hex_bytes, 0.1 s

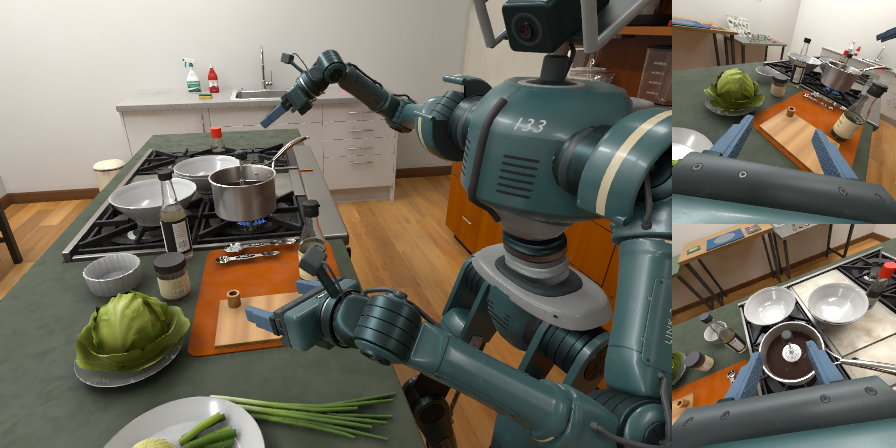R -176 224 1079, -79 61 4, 5 -1 100, 60. L -85 365 496, -67 31 68, 71 0 70, 82. Base. Camera 513, 0 44 90, 100 1 0

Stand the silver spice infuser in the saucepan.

done
